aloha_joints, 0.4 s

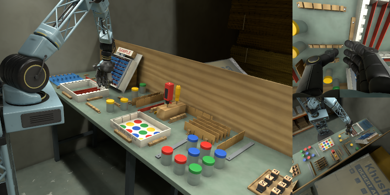R joints -28 44 20 98 -15 38 -48, 566 496 124, -3 9 -100, -20 97 9, 15, tips 0 -20 176, 30 18 178, 0 18 178, -30 18 179. Torso joints 594. Base. Camera 17 -1020 672, 47 80 -37, 87 -48 6
[-0.489, 0.767, 0.352, 1.707, -0.255, 0.671, -0.836, 0.10, 0.000, -0.020, 0.176, 0.030, 0.018, 0.178, 0.000, 0.018, 0.178, -0.030, 0.018, 0.179, 0.594, 0.000, 0.000, 0.000]

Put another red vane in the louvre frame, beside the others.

[-0.321, 0.757, 0.371, 1.736, -0.260, 0.662, -0.980, 0.10, 0.000, -0.021, 0.176, 0.030, 0.018, 0.178, 0.000, 0.017, 0.178, -0.030, 0.018, 0.178, 0.594, 0.000, 0.000, 0.000]
